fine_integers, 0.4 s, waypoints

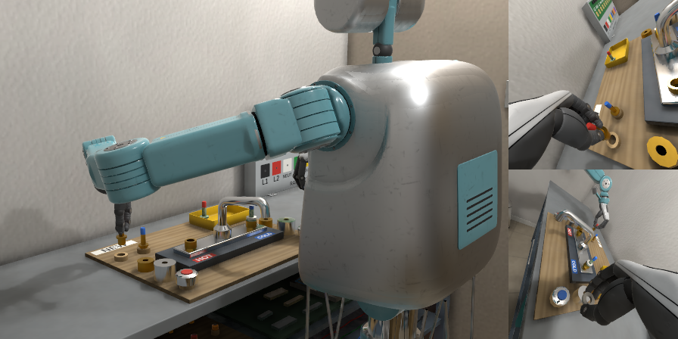R 347 -198 136, 0 0 -100, 70 72 0, 19, tips 15 31 124, 24 65 125, 7 64 125. L 573 240 90, 1 0 -100, -69 72 0, 3, tips 16 -39 124, 24 -55 125, 6 -58 125. Base. Camera -545 1053 546, 64 -73 -23, -75 -66 0
34700,-19834,13634,-11823,-29085,58,1855,1533,3056,12387,2368,6455,12504,697,6366,12476,57267,23998,9019,-11749,29082,-20,294,1566,-3862,12369,2365,-5544,12474,564,-5767,12467,0,0,0

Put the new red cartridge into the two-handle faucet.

34657,-19846,13672,-11824,-29090,54,328,1527,3651,12243,2355,6136,12417,689,6119,12379,51479,19626,13220,-11751,29107,-8,0,1598,-4591,12137,2295,-5223,12355,607,-5400,12309,3,-19,0
